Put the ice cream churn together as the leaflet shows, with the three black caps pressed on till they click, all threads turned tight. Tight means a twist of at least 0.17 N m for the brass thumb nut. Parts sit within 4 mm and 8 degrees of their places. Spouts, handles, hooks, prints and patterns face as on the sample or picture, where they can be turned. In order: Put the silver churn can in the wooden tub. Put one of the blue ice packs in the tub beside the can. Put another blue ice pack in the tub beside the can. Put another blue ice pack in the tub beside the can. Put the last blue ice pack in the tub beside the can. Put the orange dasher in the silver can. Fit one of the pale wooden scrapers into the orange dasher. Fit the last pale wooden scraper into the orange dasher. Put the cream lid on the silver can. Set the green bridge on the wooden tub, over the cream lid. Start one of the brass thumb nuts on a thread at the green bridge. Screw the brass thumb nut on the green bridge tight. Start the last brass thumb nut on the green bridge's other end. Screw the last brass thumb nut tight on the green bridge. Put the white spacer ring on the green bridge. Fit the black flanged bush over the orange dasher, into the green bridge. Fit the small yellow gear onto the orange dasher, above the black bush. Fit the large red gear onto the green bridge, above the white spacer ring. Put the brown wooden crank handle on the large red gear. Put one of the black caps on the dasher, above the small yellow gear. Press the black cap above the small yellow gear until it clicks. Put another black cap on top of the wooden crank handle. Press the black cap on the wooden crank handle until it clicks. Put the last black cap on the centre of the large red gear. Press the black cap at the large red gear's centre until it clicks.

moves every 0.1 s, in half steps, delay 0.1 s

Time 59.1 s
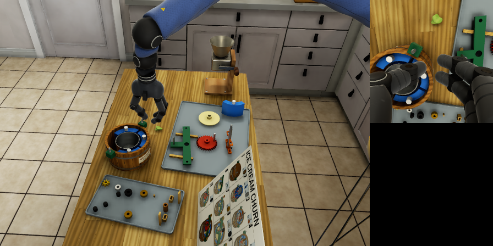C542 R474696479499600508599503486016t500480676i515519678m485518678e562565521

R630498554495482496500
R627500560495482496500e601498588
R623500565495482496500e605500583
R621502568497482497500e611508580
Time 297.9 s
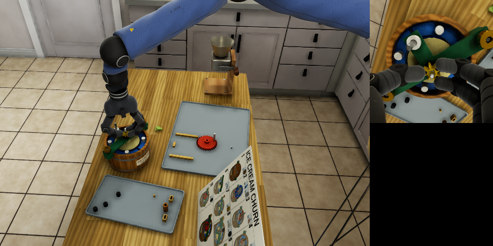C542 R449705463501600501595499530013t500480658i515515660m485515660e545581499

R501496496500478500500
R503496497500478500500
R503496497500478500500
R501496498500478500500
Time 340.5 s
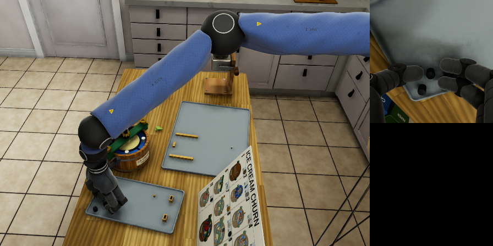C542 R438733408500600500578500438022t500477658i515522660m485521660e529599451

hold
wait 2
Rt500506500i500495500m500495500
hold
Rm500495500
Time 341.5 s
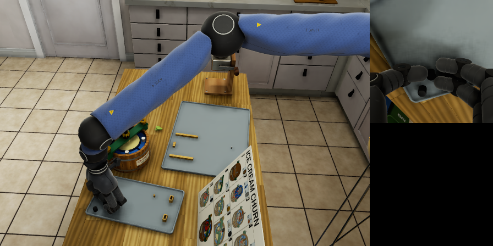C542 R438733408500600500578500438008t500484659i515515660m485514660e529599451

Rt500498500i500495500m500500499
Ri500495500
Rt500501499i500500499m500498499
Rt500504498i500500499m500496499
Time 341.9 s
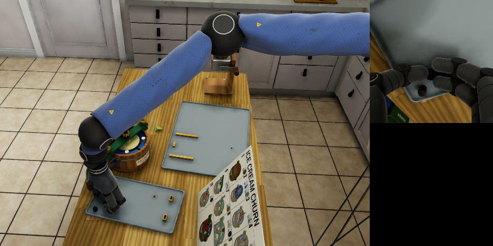C542 R438733408500600500578500438005t500483659i515509660m485513660e529599451

Rt500507497i500499498m500494498
R501490498
R500474500i500498499m500493497
R490452515500506500500
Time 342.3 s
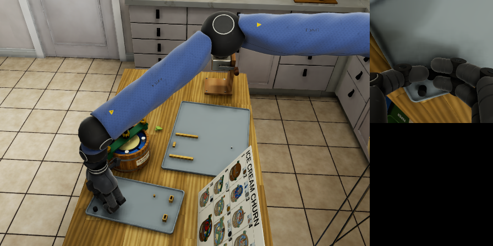C542 R438733408500600500578500438004t500485659i515508658m485514661e529599451

R476434538500514500500
R467424564500528500500
R463420581500544500500
R466418597501556498500
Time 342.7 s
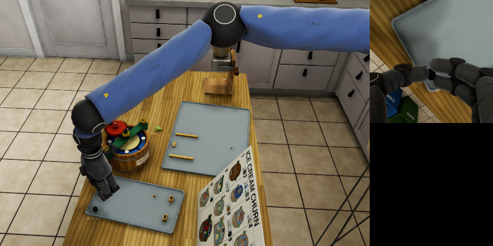C542 R433721416499600500571500430003t500485659i515507658m485514661e530593454

R473420603501560498500
R483420604501560498500
R492422609501560498500
R502424609500558500500
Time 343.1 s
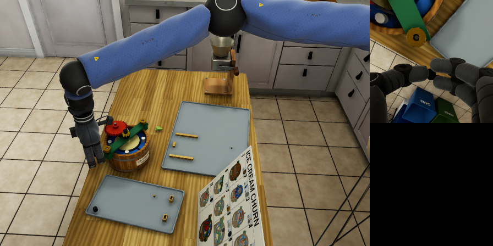C542 R426704438500600500536500407003t500485659i515507658m485514661e531589462

R514430614500558500500e514476551
R526442608501550498500e518476557
R533456601501538498500e522468558
R532482577501522498500
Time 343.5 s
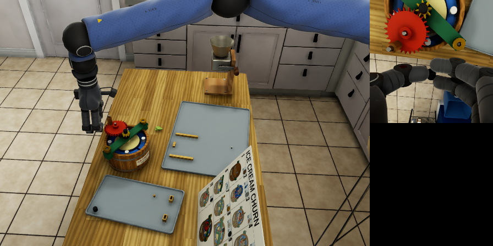C542 R428690461500600500495500400003t500485659i515507658m485514661e536581477

R525500545
R516512519501502498500t500505498m500492496
R509508505
R506502500
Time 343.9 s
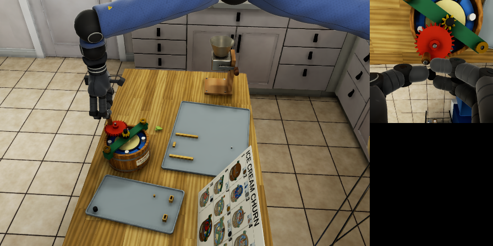C542 R433689473500600500485500401003t500485659i515507658m485514661e539578487

hold
hold
hold
hold
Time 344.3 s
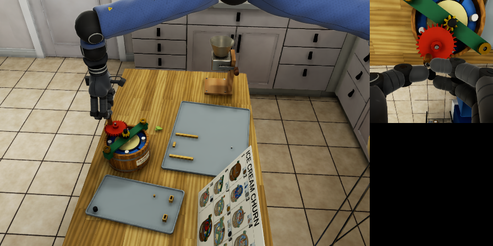C542 R433690474500600500485501401003t500485659i515507658m485514661e540578487

hold
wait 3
R505498497
hold
hold
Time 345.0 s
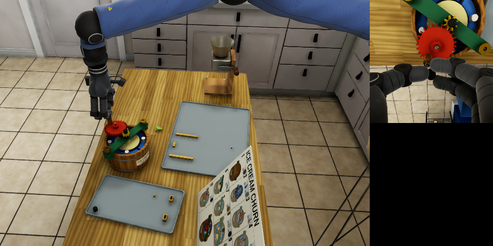C542 R433690474501600500485501401003t500485659i515507658m485514661e540578487

R503496497
hold
R504498498m500491495
R510500501500502500500
R513500503
R512500505500502500500
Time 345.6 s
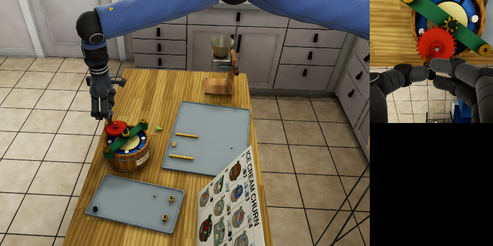C542 R434690474501600500484500401003t500485659i515507658m485514661e540578488

R510502503500502500500
R510504501
R507506498
R505508497
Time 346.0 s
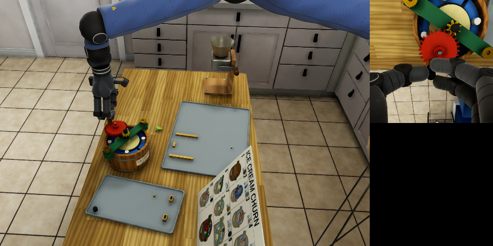C542 R435691475501600500483500401003t500485659i515507658m485514661e541579491

R503508497
R503506497
R503506497
R503502497
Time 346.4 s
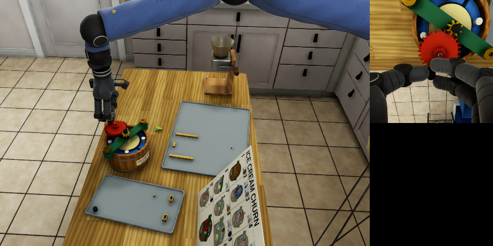C542 R435693475501600500483500401003t500485659i515507658m485514661e541580491

hold
hold
hold
hold
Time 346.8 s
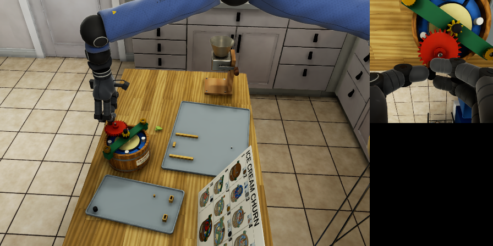C542 R435694475501600500483500401003t500485659i515507658m485514661e541580491

hold
Rt500502499m500495497
Rt500501500m500499500
Rt500499500i500501500m500501500
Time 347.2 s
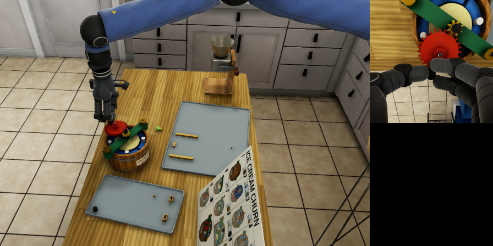C542 R435694475501600500483500401003t500485659i515507658m485514661e541580491

Rt500497500i500503500m500503500
Rt500495500i500505500m500505500
hold
Rt500499500i500506501m500502500
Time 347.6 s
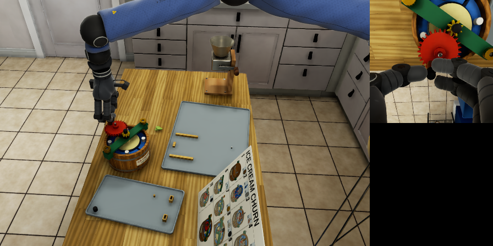C542 R435694475501600500483500401009t500481659i515510658m485517661e541580491

Rt500501499m500500499
Ri500504502m500499499
R503494497
R503488497i500502501
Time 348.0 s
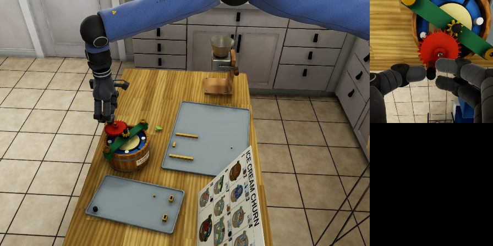C542 R435694475501600500483500401012t500481659i515515659m485517660e541580491

R503484497
R504484498
hold
hold
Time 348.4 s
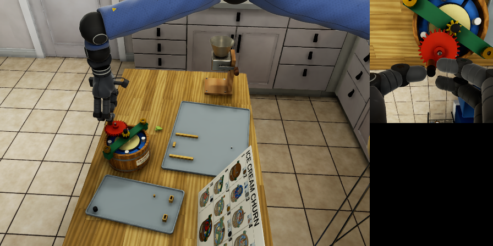C542 R435691475501600500483500401013t500482658i515517660m485517660e541579491

hold
hold
Rt500504500i500497500m500496500
Rt500505500i500495500m500495500
Rt500505500m500495500
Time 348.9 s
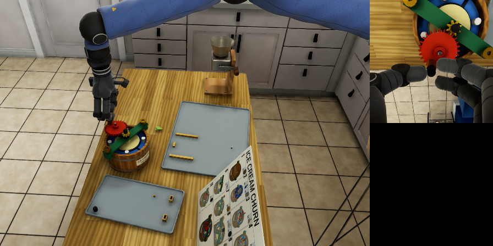C542 R435692475501600500483500401010t500483658i515516660m485516660e541579491

Rt500504500i500495500m500495500
Rt500503500i500495500m500495500
Rt500503500i500495500m500495500
Rt500504500i500496500m500496500
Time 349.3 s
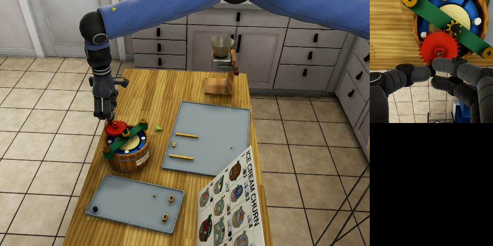C542 R435691475501600500483500401000t500488659i515510660m485510660e541579491

Rt500501499i500499499m500498499
Rt500507496i500494497m500494497
R503502497t500513491i500489493m500488493
R503506497t500517488i500485491m500485491
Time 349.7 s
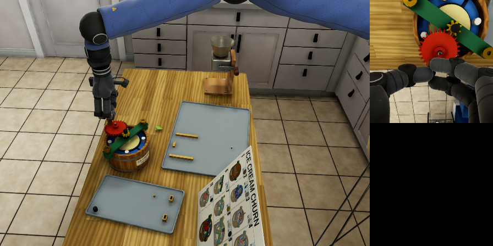C542 R435692475501600500483500401000t500492657i515506659m485506659e541579491

R503510497t500513492i500489494m500489494
R503510497t500506497i500495498m500495498
R504514495t500502499i500498500m500499500
R505518497t500507496i500494497m500495498
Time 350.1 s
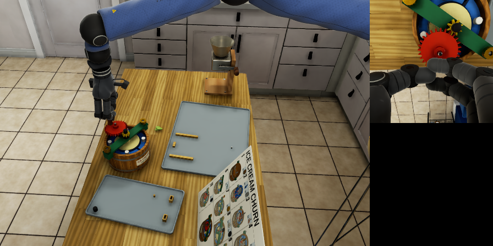C542 R435693475500600500483500401000t500495655i515503658m485503657e541580491

R505520497t500514491i500488492m500490494
Rm500489495
Ri500488493
Ri500489494
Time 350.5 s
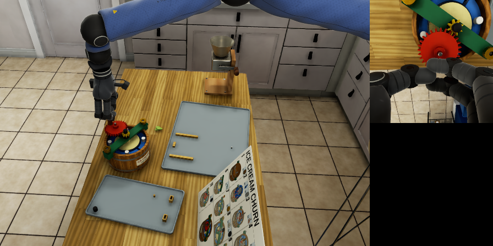C542 R435693475500600500483500401000t500495654i515502657m485503655e541581491

Rt500513493
hold
R505522497
R505526497
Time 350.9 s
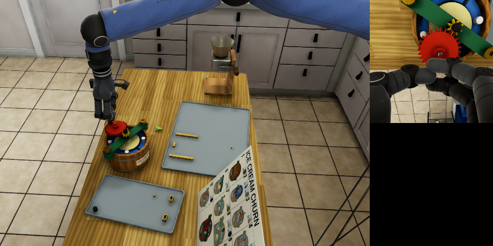C542 R435693475500600500483500401000t500495653i515502657m485503655e541581491

R505530497
R505534497
hold
R505532497
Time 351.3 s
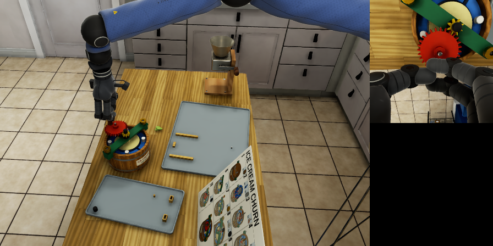C542 R435694475499600500483500401000t500495653i515502657m485503655e541582491

hold
hold
R505518497t500511495i500491495m500491497
R505502497t500501500i500501499m500501501
R505492497t500487504i500514502m500514504
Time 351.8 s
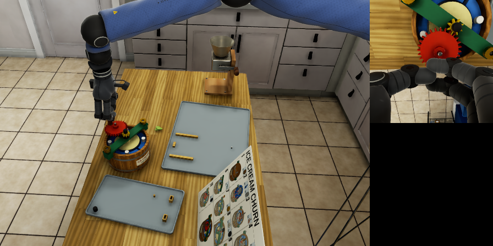C542 R435694475500600500483500401000t500495653i515502657m485502655e541582490

R507482495t500482505i500519503m500516504
R512470486m500517504
R516466472501498498500t500489503m500512503e497480487
R522478440501486498500t500496501m500506501
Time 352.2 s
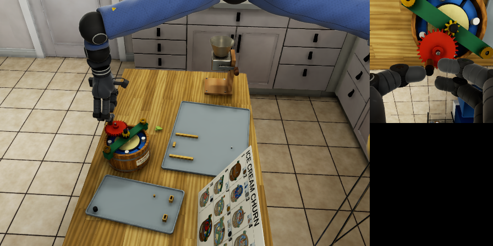C542 R436690474500600500483500401017t500479658i515520660m485518659e541579491

R522496406500470500500
R511518381500450500500
R500534372500432500500
R491546367500422500500e465516408
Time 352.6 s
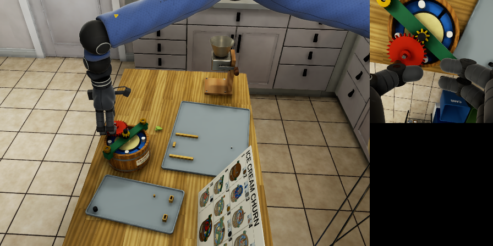C542 R439691454500600501511501401023t500476659i515522660m485522660e540575487

R486548371499422502500e464518397
R482550372499422502500
R480554378499422502500
R476562383499422502500e471564379
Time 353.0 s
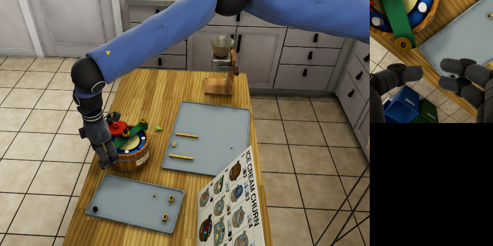C542 R435702427500600501564500423023t500476659i515522660m485522660e533578467

R476572389499426502500e475586380
R481582411499442502500e484600395
R489584438500462503500e491600417
R497570466500480503500e499588445
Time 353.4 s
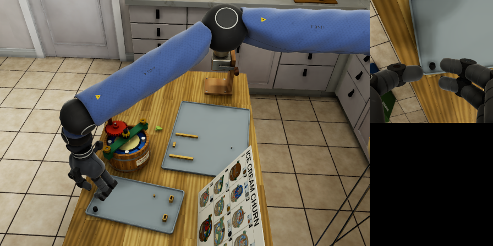C542 R430719407501600500592499461023t500476659i515522660m485522660e529592444

R500546487
R504526498
hold
hold
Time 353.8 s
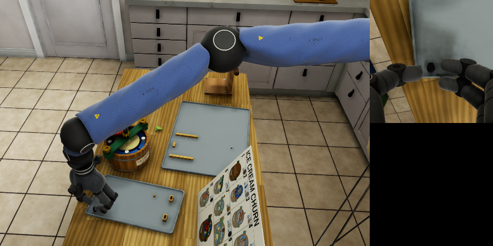C542 R429728403500600500594500466023t500476659i515522660m485522660e529603437

hold
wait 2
R504498501
hold
R504498501
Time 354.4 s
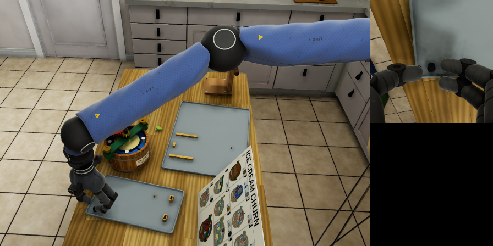C542 R429728404500600500594500466023t500476659i515522660m485522660e529603438

hold
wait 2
R504500498
R506504500
R506508500
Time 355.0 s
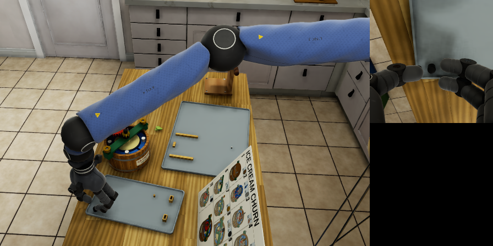C542 R429728404500600500594500466023t500476659i515522660m485522660e529603438

R506510500
R505510497
R504510498
R504510498
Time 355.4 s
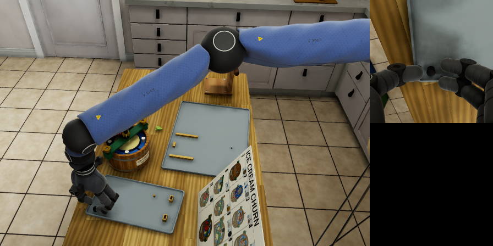C542 R430730404500600500594500466023t500476659i515522660m485522660e529605438

R504510498
R504506498
hold
hold
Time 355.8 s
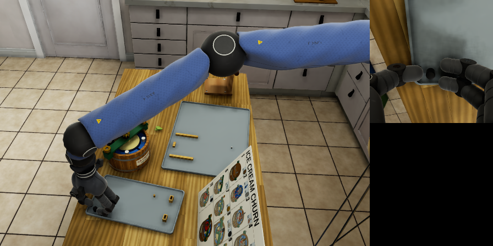C542 R430733404500600500594500466023t500476659i515522660m485522660e529607437

Rt500506500i500495500m500495500
hold
hold
Rt500504500i500495500m500495500
Ri500495500m500495500
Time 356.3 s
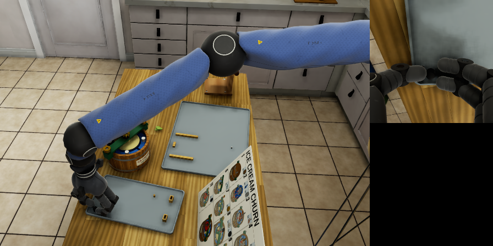C542 R430733404500600500594500466013t500482659i515517660m485518660e529607437

Rt500503500i500495500m500495500
Rt500503500i500495500m500495500
Rt500499500i500495500m500499500
Ri500495500
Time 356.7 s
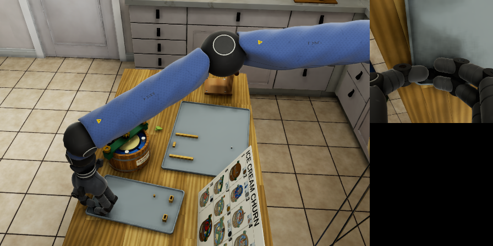C542 R430733404500600500594500466006t500484659i515512660m485514660e529606437

Rt500501499i500500499m500499499
Rt500504498i500500499m500497499
Rt500506497i500499498m500495498
R504494498t500507497i500497499
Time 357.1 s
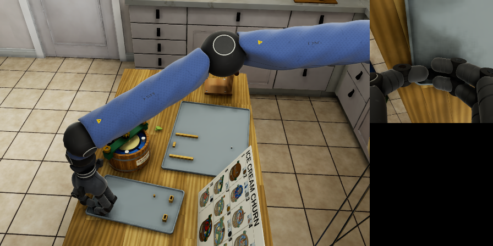C542 R430733404500600500594500466005t500484659i515509659m485513660e529607437

R504480498t500506497m500494497
R503458503500504500500
R505428512500516500500m500492496
R509406523500532500500
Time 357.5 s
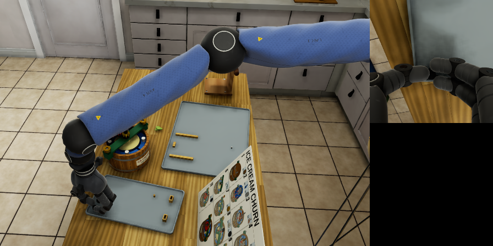C542 R430729404500600500594500465002t500485659i515507658m485514661e529603439

R513394550500558500500
R515400575500578497500
R519414599500588497500e513470581
R520430610500590497500e517464585
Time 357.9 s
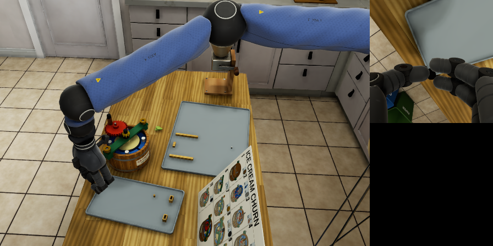C542 R431708414499600500574501432002t500485659i515506658m485514661e530591455

R520442622500590497500e521464583
R519448623498590499500e522468576
R522460623500588497500e526470572
R522464623500584497500e527478567
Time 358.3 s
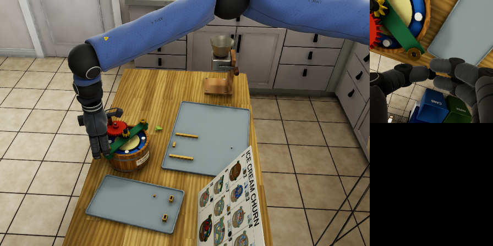C542 R435696439499600500517500401002t500485659i515506658m485514661e535582476

R520478616500564497500e524500559
R516492599500542500500e517510545
R511508564500522500500e508518525
R508514531
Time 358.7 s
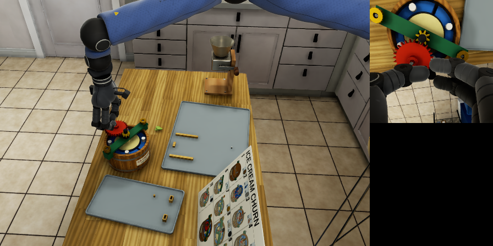C542 R438691464500600500469500405002t500485659i515506658m485514661e542579492

R505512509
hold
R503498500
hold
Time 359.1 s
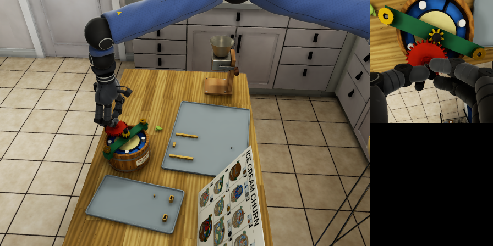C542 R439694469500600499466499406002t500485659i515506658m485514661e543580495

hold
hold
hold
Rt500505498m500491495
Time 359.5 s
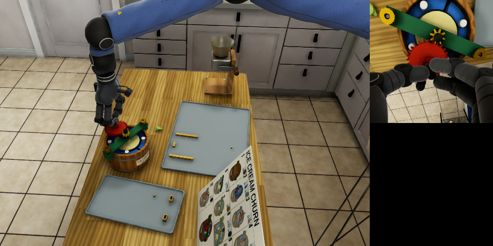C542 R439694469500600500466500406002t500485659i515506658m485514661e543580495

hold
hold
R502494494
hold
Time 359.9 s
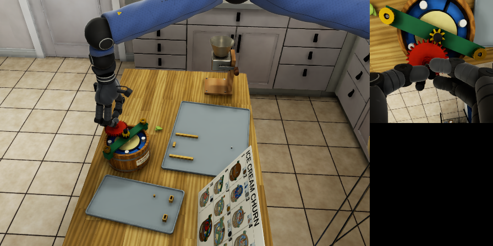C542 R439694469500600500466500406002t500485660i515506658m485514661e543580495

hold
hold
R503498497501500498500
R506500500503500497500
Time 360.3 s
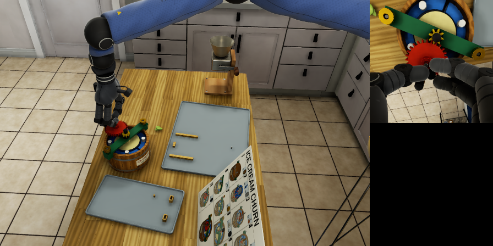C542 R439694469500600500466500406002t500485660i515506658m485514661e543580495

R510500501503500497500
R512500502503500497500e491504482
R512502502503500497500e491498479
R509502502503500497500e489498475
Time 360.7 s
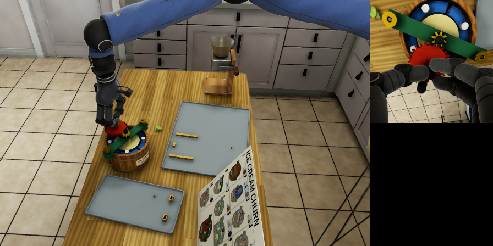C542 R440695470502600501466502406002t500485660i515506658m485514661e542580493

R507504501503500497500e491504479
R506508500e491510482
R504510498
R504510498
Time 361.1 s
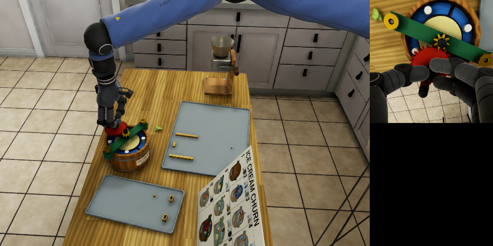C542 R441697470504600503466504406002t500485660i515506658m485514661e541578491

R504508498
R503504497
hold
hold
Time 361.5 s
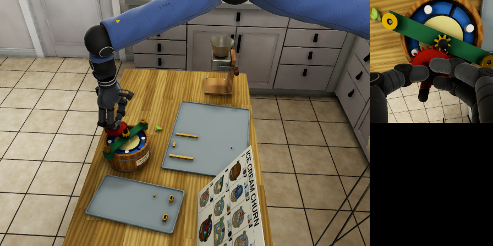C542 R441698470504600503466504406002t500485660i515506658m485514661e541579491

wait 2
Rt500504498m500494497
Rt500501499m500498499
Rt500499500i500501500m500501500
Rt500498500i500502500m500502500
Rt500496500i500504500m500504500
Rt500495500i500505500m500504500
